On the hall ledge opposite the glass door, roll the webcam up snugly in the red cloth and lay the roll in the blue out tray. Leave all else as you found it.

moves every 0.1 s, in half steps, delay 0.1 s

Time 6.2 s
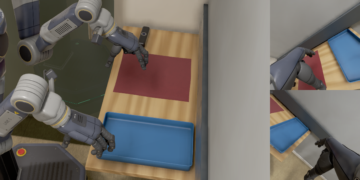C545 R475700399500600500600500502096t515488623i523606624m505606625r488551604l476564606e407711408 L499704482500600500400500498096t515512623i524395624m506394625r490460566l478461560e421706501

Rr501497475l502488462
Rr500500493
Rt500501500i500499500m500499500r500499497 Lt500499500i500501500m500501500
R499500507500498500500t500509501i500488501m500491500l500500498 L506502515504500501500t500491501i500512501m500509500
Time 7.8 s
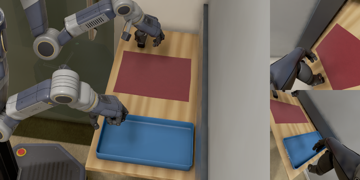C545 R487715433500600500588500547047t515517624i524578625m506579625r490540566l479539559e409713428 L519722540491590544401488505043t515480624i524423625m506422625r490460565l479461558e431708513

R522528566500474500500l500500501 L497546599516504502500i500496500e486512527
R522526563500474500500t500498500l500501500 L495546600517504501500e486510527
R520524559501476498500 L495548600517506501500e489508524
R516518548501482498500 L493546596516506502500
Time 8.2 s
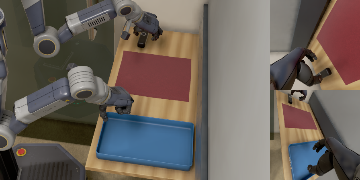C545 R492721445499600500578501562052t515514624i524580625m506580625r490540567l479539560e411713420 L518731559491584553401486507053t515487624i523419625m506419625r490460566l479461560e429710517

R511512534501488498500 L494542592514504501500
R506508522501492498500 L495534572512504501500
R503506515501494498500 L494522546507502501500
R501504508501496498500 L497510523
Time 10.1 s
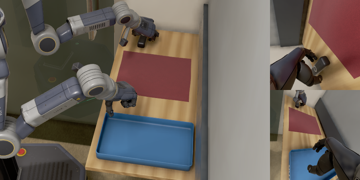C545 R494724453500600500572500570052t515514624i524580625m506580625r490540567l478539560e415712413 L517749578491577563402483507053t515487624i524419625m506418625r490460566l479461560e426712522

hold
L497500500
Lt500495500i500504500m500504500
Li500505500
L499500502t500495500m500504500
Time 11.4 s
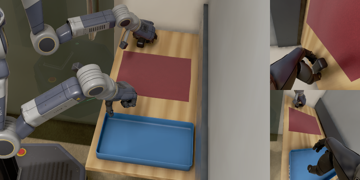C545 R494724453500600500572500570052t515514624i524580625m506580625r490540567l478539560e415712413 L518751578491577563402483507033t515479624i524431626m506430625r490460566l479461560e425712522

Lt500499500i500501500m500499500
Lt501487498i499507499m500503499r500500499l500500499
Lt502476494i499512497m499508496r500500497l500500497
Lt503471491i498515496m499513495l501500497
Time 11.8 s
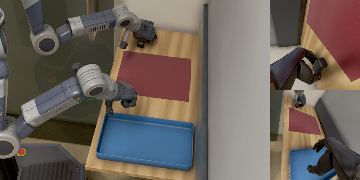C545 R494724453500600500572500570052t515514624i524580625m506580625r490540567l478539560e415712413 L518751578491577563402483507031t515478624i524432625m506431625r490460565l479461559e425712522

Lr500500497
Li498516495m500513495r500500497l501499498
Lt502474492l501500498
Lr500500497l500500498
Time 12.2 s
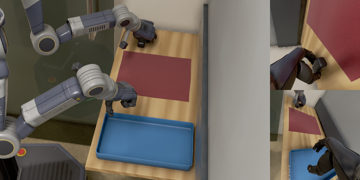C545 R494724453500600500572500570052t515514624i524580625m506580625r490540567l478539560e415712413 L518751578491577563402483507029t515476624i523432625m506432625r490460562l479460556e425712522

Lr500500497l500500498
hold
Lr500499497l500499498
hold
L498496499
L499478492r499499499l500499499
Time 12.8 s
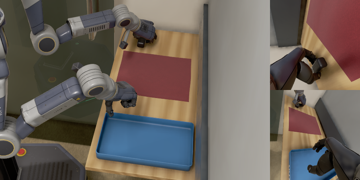C545 R494724453500600500572500570052t515514624i524580625m506580625r490540567l478539560e415712413 L518751578491577563402483507029t515476624i524432625m507432625r490459557l479460552e425712522

L503458477
L511466440
R497498498 L517484407500498500500r500498499l500499499
L520494394
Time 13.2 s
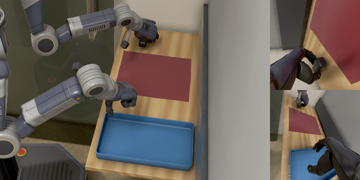C545 R494724453500600500572500570052t515514624i524580625m506580625r490540567l478539560e415712413 L519745569491578563402483507029t515476624i524433625m507432625r490458557l478459552e425712522

L519498391500498500500e512492471
L519500391499496502500
R497500500 L521498392
L520498394500498500500
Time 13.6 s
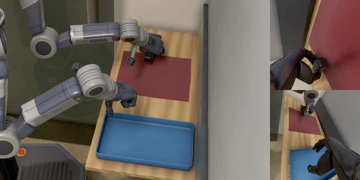C545 R494724453500600500572500570052t515514624i524580625m506580625r490540567l478539560e415712413 L524745545489578562402483505029t515476624i524433625m507432625r490457556l478458551e427710516

L518500395
L515506413
L512512436
L506522467
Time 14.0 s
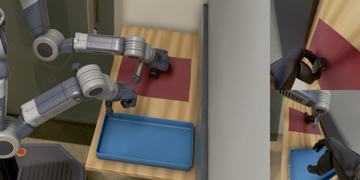C545 R494724453500600500572500570052t515514624i524580625m506580625r490540567l478539560e415712413 L528746524489577562402483504029t515476624i524433625m507432625r490457556l478458551e432707509

L501530488498498499500t502480494i499512497m499510497
L497522500t501493499i500504499m500503499
Lt500501500i500499500m500499500
Lt500502500i500498500m500497500
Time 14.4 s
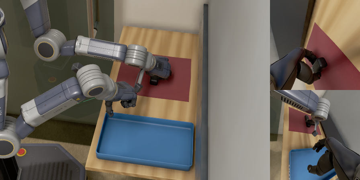C545 R494724453500600500572500570052t515514624i524580625m506580625r490540567l478539560e415712413 L529751521489578562401483503030t515477624i524432625m507432625r490457556l478458551e433706508

Lt500502500i500496500m500496500
Lt500503500i500496500m500496500
Lt500508500i500491500m500492500r500502503l501502503
Lt500507500r500501503l501503504
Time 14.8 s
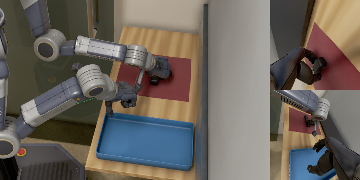C545 R494724453500600500572500570052t515514624i524580625m506580625r490540567l478539560e415712413 L529751521489578562401483503038t515480624i524428625m507427625r490457556l478458551e433706508

L499498502t500504500r500502506l500501504
Li500497500r500501503l500501502
R498500503 L499496502i500498500r500503504l500500502
R499504517 L499474502r500502503
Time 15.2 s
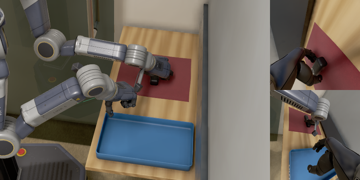C545 R494724453500600500572500570052t515514624i524580625m506580625r490540567l478539560e415712413 L529751521489578562401483503049t515486624i524421625m507421625r490459561l478460555e433706508

R500510533 L496454505497498500500t500501500i500499500m500498500r500501503l501500502
R501520557 L482456526486486495500
R501528580 L466470550475474490500r500499502l500500502e478510508
R503532594 L456486562469468488500l500500502
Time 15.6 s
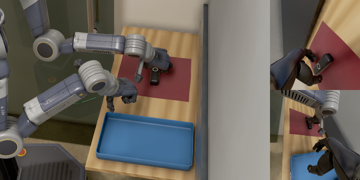C545 R495727462500600500572500570052t515513624i524580625m506580625r490540567l478539560e416712413 L526743525487582555401486497051t515486624i524420625m507420625r490461564l479460557e432707508

R505534598501502498500 L453498567467466487500
R505536601502502497500 L453502570467464484500
R505534601 L454502568469466481500l501501501
R504534599502502497500e575482508 L453502567470468479500
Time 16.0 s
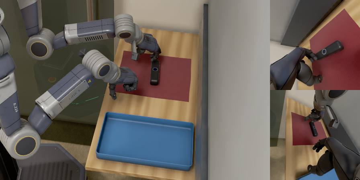C545 R496735484500600501572499569052t515513624i524580625m506580625r490540567l478539560e426711411 L517743538486595529404494474052t515487624i524420625m507419625r490460566l478460559e424711514

R505534598 L452504564472468478500
R504534592 L455506558474470478500
R506534581 L459510552478476480500
R504534554 L473520535487484487500
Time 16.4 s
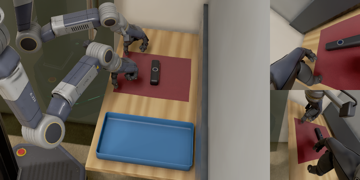C545 R497744507501600501573498569052t515513624i524580625m506580625r490540567l478539560e445706418 L506745552500600504412502452052t515487624i524420625m507419625r490460566l479461560e407713530

R500534526502502497500 L485532516494492495500
R501536506 L494536501497498498500
R500534500 L498532499
R498520499 L498518499
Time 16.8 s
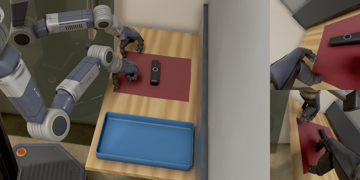C545 R498752510502600502573497568052t515513624i524581625m506580625r490540567l478539560e445706420 L505752554503600501414503448052t515487624i524420625m507419625r490460566l479461560e403713535

L497506500
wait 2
R498500499
R498502499 L498502499
R498504499 L498504499
hold
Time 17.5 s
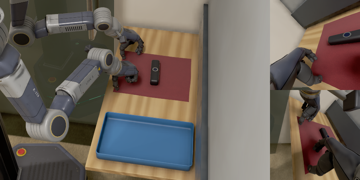C545 R498753510503600502573497568052t515513624i524580625m506580625r490540567l478539560e444707420 L505753554503600501414503448052t515487624i524420625m507419625r490460566l479461560e403713535

R498504499 L498506499
hold
R498506499t500503500i500497500m500497500 Lt501498500i500503500m500503500
R500506500t500505500r500500499 L499506502t501496500i500502500m500501500
Rt501511499i500495500m500495499r500500497l500500497 Lt501490500i499505500m500504500r500500498l500500498
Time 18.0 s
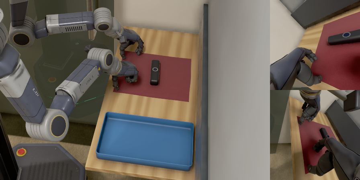C545 R498753510502600502573497568050t514514624i524579625m506578625r490540566l478539560e445706420 L505753554503600501414503448050t514486624i524422625m507421625r490460566l479461560e403713534

R503506500t501517498i499493499m500493498l501500497 L500506503t502484498i499507499m499506499r500500497l501500497
Rt501514498r500500497 L503506502t502486498i499506499
R503504502t501514498i499493499m500493499r500500497l501501498 Lt502485497i500507499m500507499r500500497l501500497
Rt501507499i500495500r500500497l501501498 L502504504t501492499r500500497
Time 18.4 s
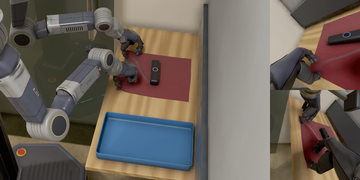C545 R498753511502600502573497568029t515528623i523572625m506572624r490540563l479539557e445706420 L505754554502600501414503449032t515474623i523428624m506427624r490460563l479461557e404713534

Rt501507499i500494500m500495500r500500497l500500498 Lt501492499i500505500m500505500l500500497
R500500500t501508498i500494499m500494499r500500497l500500498 L500502503t500492499i500506500m500505500r500500497
R502502501t500508498i500494499m500494499l500500498 Lt500492498i500506499m500506499l500500498
R502504501i500494499m500495499r500501497l500501498 L499504502t500493499i500506499m500506499r500499497l500499498
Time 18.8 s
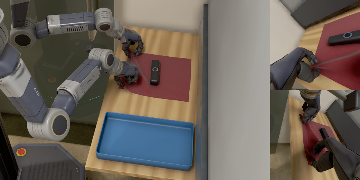C545 R499754511503600502573497568010t517539621i523564624m506564623r490540559l479540554e446706421 L506754555503600501414503449013t516463621i523435624m506434623r490460559l479461554e404713533

R499504502t500504500i500495500m500496500l500501498 L499506502t500495499i499505499m500505499
R499504502t500503500m500497500l500501498 L500504500t500496500i499504500m500504500
Rt500504500i500496500m500496500r500501499 L500504500t500496499i500504500m500503500r499499499l500499499
R500506500t500504499i500496499m500496499l500501499 L500506503i500504500m500503500
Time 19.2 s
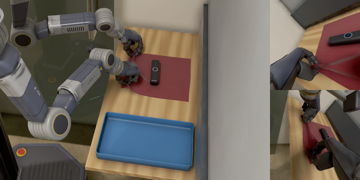C545 R499754512503600502573496568002t516543620i523560624m506560623r490541557l478541552e446706421 L507754555503600501414504448003t517458620i522440623m506439623r490459557l479460552e404713533

Rt500504499i500496499m500496499 Lt500496499i500504499m500503499r500499499l500499499
R498506499t500504499i499496500m500497500r499501499 L499506502i500503500m500503500r500499499l500499499
R500506500 Lt500496500i500503500
Ri499496500m500497500r500501499 L499506502t500496499i500503500m500502500r500498499
